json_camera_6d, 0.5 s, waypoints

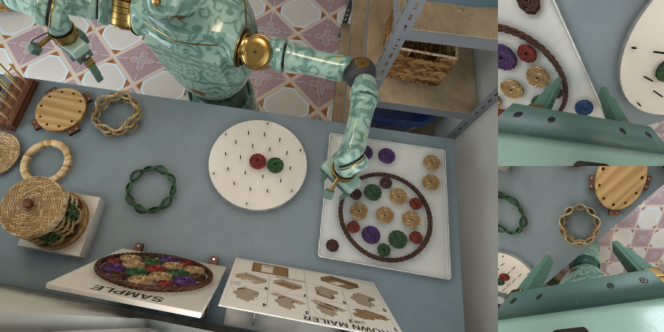R -487 -295 1074, 1 41 91, -75 -60 28, 110. L 262 66 1118, 0 40 92, -67 -68 30, 69. Base. Camera 1140, -1 -40 -92
{"right": {"position": [-0.487, -0.295, 1.074], "rotation": [-0.658, 0.692, -0.299, -0.753, -0.596, 0.277], "gripper": 0.110}, "left": {"position": [0.262, 0.066, 1.118], "rotation": [-0.740, 0.619, -0.265, -0.673, -0.678, 0.297], "gripper": 0.069}, "base": [0.000, 0.000, 0.000]}

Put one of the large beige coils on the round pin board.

{"right": {"position": [-0.487, -0.295, 1.074], "rotation": [-0.658, 0.692, -0.299, -0.753, -0.597, 0.276], "gripper": 0.110}, "left": {"position": [0.348, 0.121, 1.120], "rotation": [-0.616, 0.725, -0.309, -0.788, -0.563, 0.249], "gripper": 0.069}, "base": [0.000, 0.000, 0.000]}
